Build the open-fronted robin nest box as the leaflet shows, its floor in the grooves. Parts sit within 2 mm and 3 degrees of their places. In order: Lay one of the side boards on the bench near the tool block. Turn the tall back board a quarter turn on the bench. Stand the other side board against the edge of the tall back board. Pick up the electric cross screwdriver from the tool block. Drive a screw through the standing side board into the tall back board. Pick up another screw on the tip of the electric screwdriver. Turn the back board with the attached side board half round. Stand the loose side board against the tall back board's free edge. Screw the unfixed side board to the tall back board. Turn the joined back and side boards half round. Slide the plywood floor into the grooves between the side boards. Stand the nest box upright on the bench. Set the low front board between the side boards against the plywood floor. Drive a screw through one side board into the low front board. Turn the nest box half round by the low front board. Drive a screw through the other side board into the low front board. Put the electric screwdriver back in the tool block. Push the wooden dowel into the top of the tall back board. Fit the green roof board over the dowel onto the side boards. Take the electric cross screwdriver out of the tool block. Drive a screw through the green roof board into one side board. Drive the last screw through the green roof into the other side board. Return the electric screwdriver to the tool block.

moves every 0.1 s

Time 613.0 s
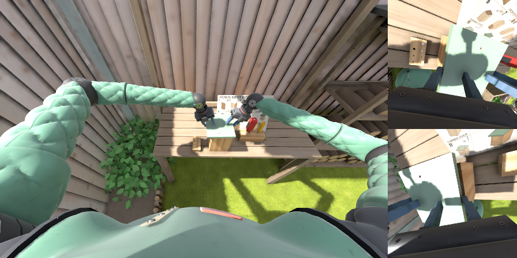C552 R559665383459591502591541503047e671604293 L527665383538593502593462502049e388580352 E500552

R488502501 L506498501
L505497499
R487499498 L504497498e503504500
R488500497 L505497496
R489501496 L506499495
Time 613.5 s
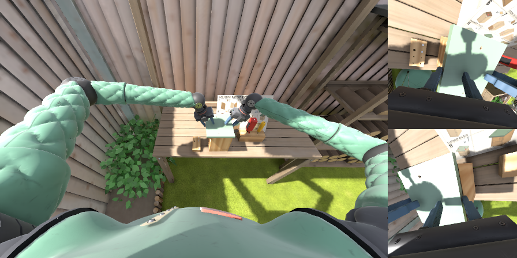C552 R558666384459591502591541503048e669605293 L526666384538592502592462502049e387580351 E500552

R490502495500499502500 L507502495500500495500
R489503496500500501500 L507503497500500494500
L506501498
hold
L507498497500500496500
hold
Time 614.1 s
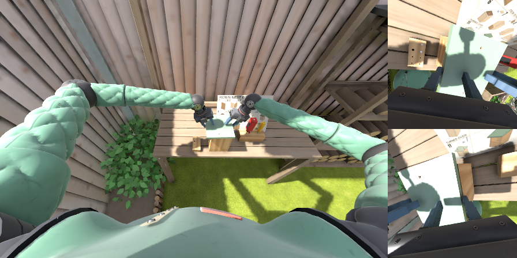C552 R559667384462592502592538503048e669605294 L526667383541591502591459503049e386582350 E500552

hold
hold
R494501497 L503498498
R498501497 L498498497
R501501497 L495498497
R504499497499500502510 L492498498
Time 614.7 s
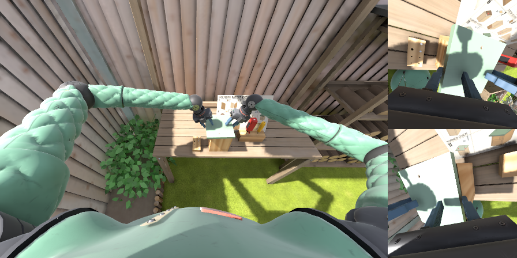C552 R559667383459591501591541503045e670605292 L525667383543590502590457503045e384582349 E500552

R504492498 L493491499
R502483499 L496483498
R499474499e500491508 L499474498
R499469499500500500490 L499470499e501485504
R499477499 L499478499
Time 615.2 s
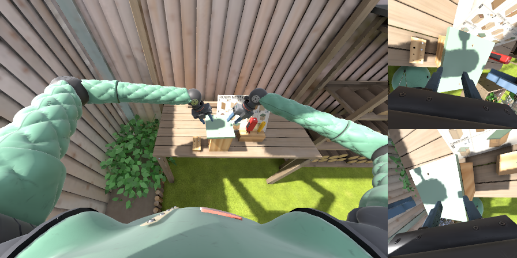C552 R561657383458591501591542503045e672600292 L524656383543590502590456502045e381577349 E500552

L499491498
hold
hold
hold
L499499499
hold
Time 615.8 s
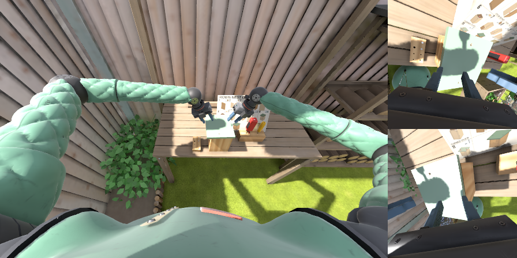C552 R561656383458591501591542503045e672599292 L524656383543590502590457503045e381576349 E500552

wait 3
R498498499 L497499499
hold
hold
L499498498
hold
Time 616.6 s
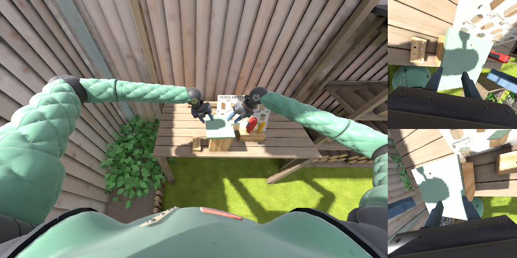C552 R560656383458591501591542503045e672600293 L523656383543590502590457503045e381576349 E500552

R499499499501500499460
R499500500504501495460
R499502500508502491460
R499504501511503486469
R500505501513504483500
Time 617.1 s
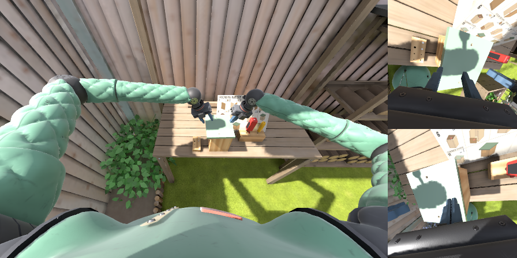C552 R560658384473595513596527504001e672599294 L523656383543590502590457503045e381576349 E500552

R500503502515505482500
R500504502515505482500
R500508501512504485500
R500513501509503489500
R500515500505501494500
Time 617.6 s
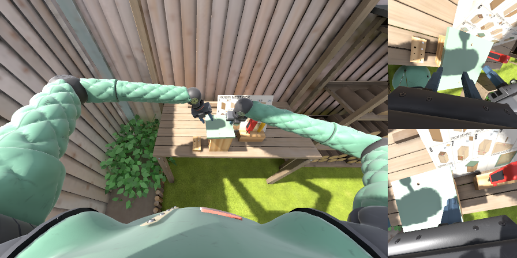C552 R561663385499594535600501500000e668603297 L524656383543590502590457503045e381576349 E500552

R500513499
R500510498
R499507499
R499509498
R499511498
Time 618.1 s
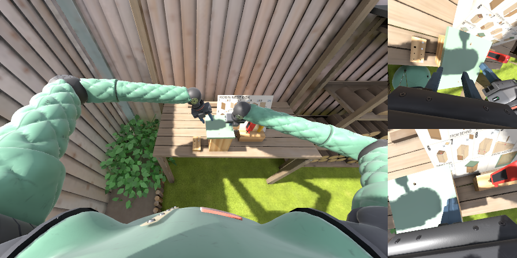C552 R561667386499593536600500501000e667605297 L524656383543590502590457502045e381576349 E500552

R499513499
R499514499
R499517499499500500500
R499518499
hold
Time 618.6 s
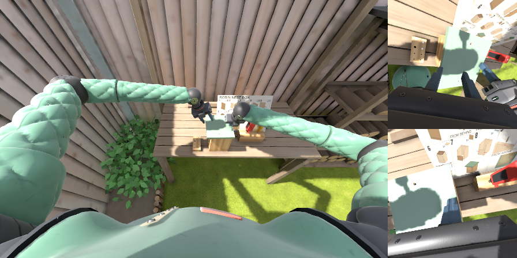C552 R562667387500593537600500501000e667606299 L524656384543590502590457503045e382577351 E500552

hold
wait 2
R499514499
R499510499
R499503498
R499494499e499496505
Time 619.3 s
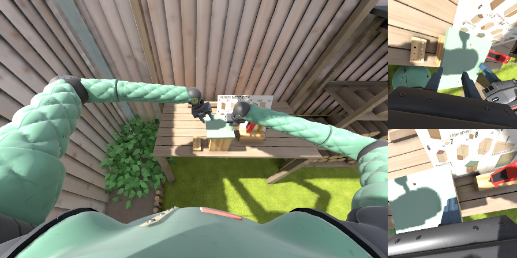C552 R562667386500593536600500501000e667606298 L524656384543590502590457503045e382576350 E500552

R501478501500497500500
R504465504501493499500
R511469510502486497500
R517481517503479496500
R521489523504476496500
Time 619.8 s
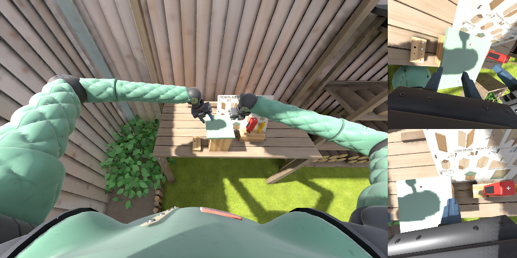C552 R566656390496593538598496519000e671597297 L524655383543590502590457502045e381576349 E500552

R522491525504474496500
R522492525504474496500
R520492524503475496500
R520491523504475495500e503486503
R520490522504475495500
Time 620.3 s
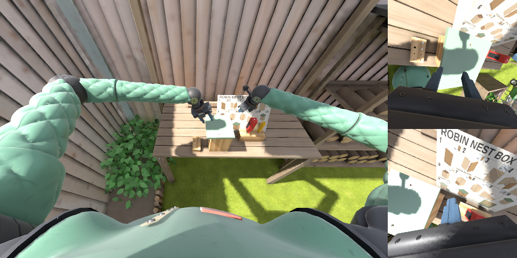C552 R577652403485591539578487561000e676589294 L523656383543590502590457503045e381576348 E500552

R521491522504475495500
R521492522504475496500
R518493519503479496500
R514494514502483497500
R506496507502490498500
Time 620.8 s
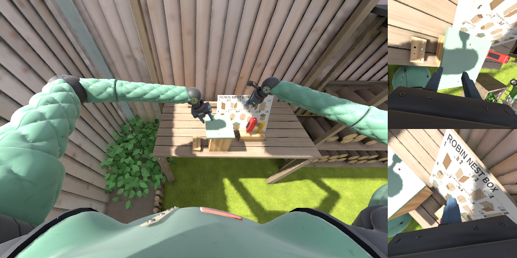C552 R587649414477590536550479584000e677584294 L523656383543590502590457503045e381576349 E500552

hold
hold
hold
hold
B500493500
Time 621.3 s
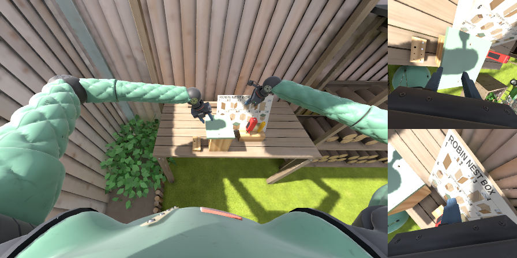C552 R588648415475590536544477587000e677584294 L523656383543590502590457503045e381576349 E500552

B501482501
B502471502
B502465501
B502462500
B502466500
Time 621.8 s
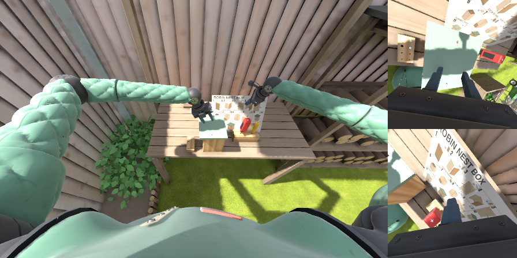C552 R589649415475590536545477587000e678584293 L524656383543590502590457503045e381576349 E500552

R498497498500500500500 B501476501
hold
hold
R491495498
hold
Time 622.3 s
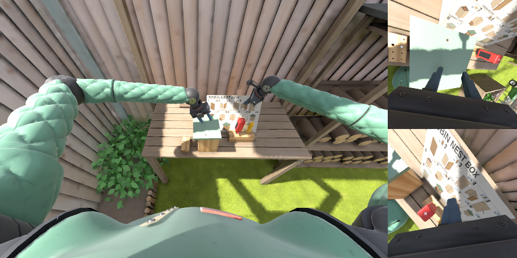C552 R586648415476590536544477587000e676584294 L521656382544590502590456503045e378576347 E500552

R504501500
hold
hold
hold
hold
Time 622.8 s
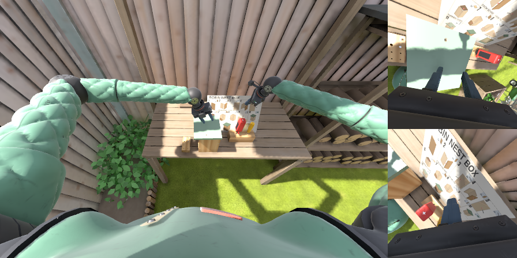C552 R588649415475590536545478587000e676584293 L523656382543590502590457502045e380576348 E500552

hold
hold
R510498499
R525499499 L501499499
R537499499
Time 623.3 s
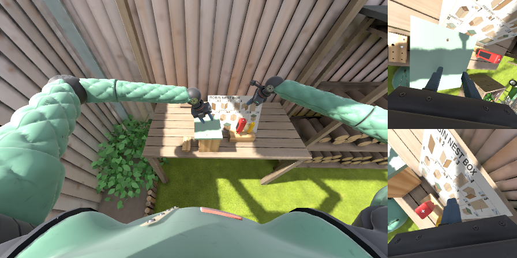C552 R591648415476590536545477587000e679583291 L524656383544590502590456503045e381576349 E500552

R541499498
R543498498
R544498499
R543497499
R542498499e504494494
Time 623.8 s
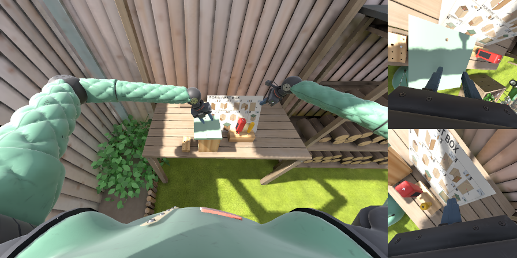C552 R613649415475590536545478587000e684579282 L523656383543590502590457503045e380576349 E500552

R536498499
R529498499
R516498499
hold
hold
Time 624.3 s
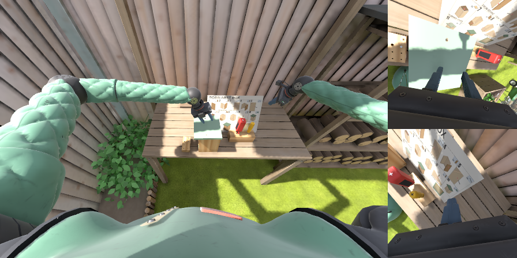C552 R628648416475590536545478587000e686576278 L523656383543590502590457503045e380576349 E500552

hold
hold
hold
R500498498
hold
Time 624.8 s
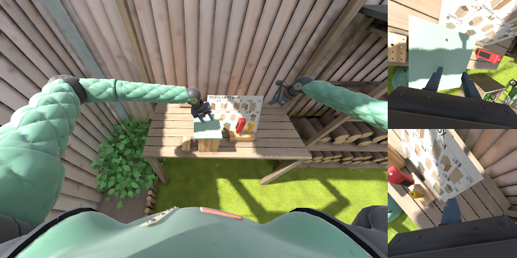C552 R628648415475590536545478587000e686576278 L523656383543590502590457503045e380576349 E500552

hold
R499498499
hold
L500498499500499500530
L507498500499494501500
L515498502497489503500
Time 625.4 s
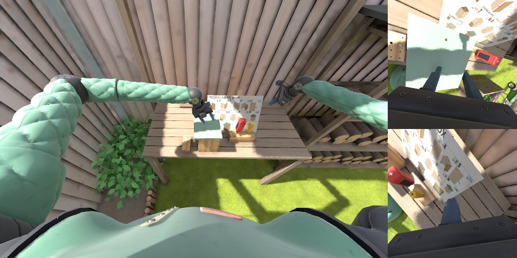C552 R628648415475590536545478587000e686576278 L524656383543590503590457506051e382576349 E500552

L523498504496483504500
L528498505495479505500
L531498505495478505500
L530497505495477505500e545501515
L530497504495477505500e546500514
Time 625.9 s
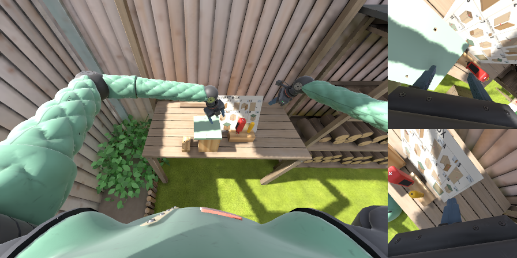C552 R628649415475590536545478587000e686576278 L538655386533594508585467542075e399576356 E500552

L529497504495477505500
L529498505495477505500
L530497505495477505500
L530497504495477506500
L529497503495477506500
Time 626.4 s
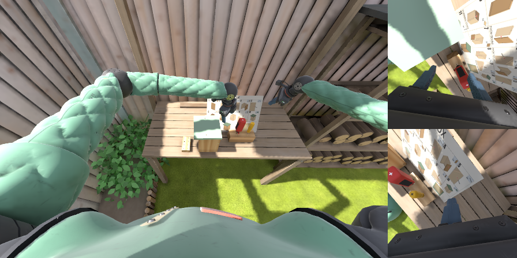C552 R628648415475590536545478587000e686576278 L556655390518598510559482579075e421576361 E500552

L529497503495478505500e550501504
L529497504495478505500
L530497504495477505500
L529497503495477505500
L529497503495477505500
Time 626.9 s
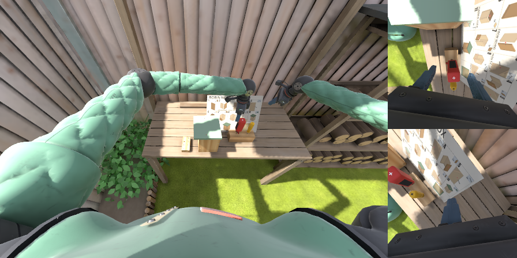C552 R627649415475590536545478587000e685576278 L572654392505600504522495597075e444577363 E500552

L528500503495479505500
L520507502497485503500
L511514501498491502500
L503515500e521510495
L500512499500498500500
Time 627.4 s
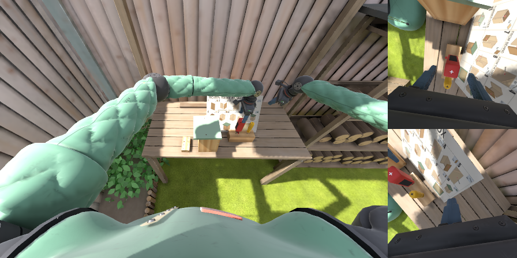C552 R627648415475590536545478587000e685576278 L580660394500600499503501600075e458581360 E500552

L499506499
L499502498
hold
hold
hold
hold
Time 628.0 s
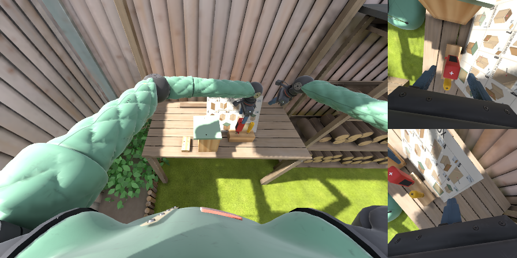C552 R627648415475590536545478587000e685576278 L580661393500600500502500600075e459581360 E500552

hold
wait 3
L500498499
hold
hold
hold
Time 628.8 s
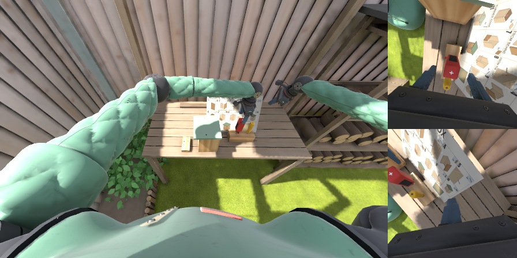C552 R627648415475590536545478587000e685576278 L580661394500600500502500600075e459581360 E500552

L501504498500501500500
L504512498500502500500
L504519498500502500500
L503522499
L501524499501501499500
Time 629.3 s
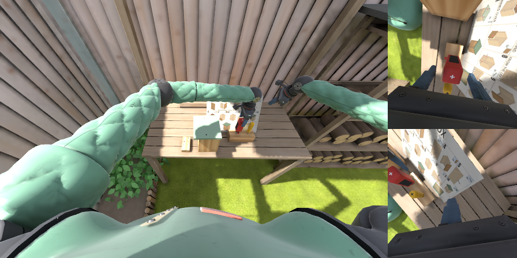C552 R627648415475590536545478587000e685576278 L582669393500600499504501600075e462586359 E500552

L499523499
L498523499e515514493
L499523499500500500500
L500519499
L500514498
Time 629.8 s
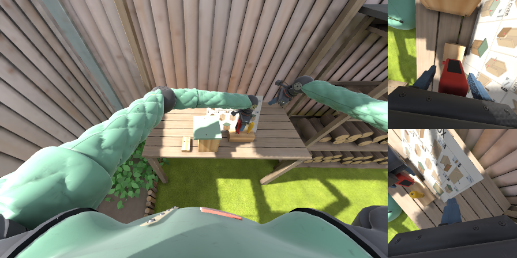C552 R627649415475590536545478587000e685576278 L582683394500600500505500600075e465592356 E500552

L499507499
hold
hold
L498498498500500500460
L499498498500500500460
